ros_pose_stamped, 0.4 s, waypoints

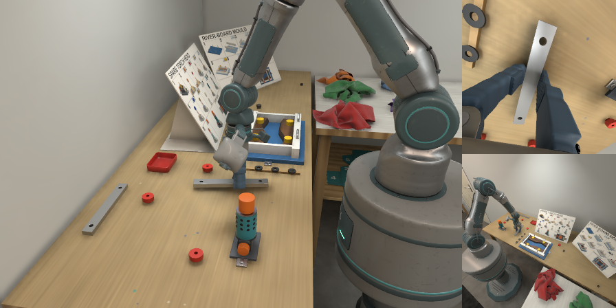R 449 -55 20, -2 10 -99, -14 99 10, 25. Base. Camera 355 831 598, 12 -87 -48, -99 -13 0
pose: {position: {x: 0.4495, y: -0.0549, z: 0.0204}, orientation: {x: 0.069, y: -0.996, z: -0.052, w: 0.006}}
gripper: {position: 0.0251}
base: {forward: 0.0000, left: 0.0000, turn_left: 0.000}

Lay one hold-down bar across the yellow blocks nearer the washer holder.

pose: {position: {x: 0.3918, y: -0.1905, z: 0.0825}, orientation: {x: 0.016, y: -0.998, z: -0.052, w: 0.003}}
gripper: {position: 0.0000}
base: {forward: 0.0000, left: 0.0001, turn_left: 0.000}
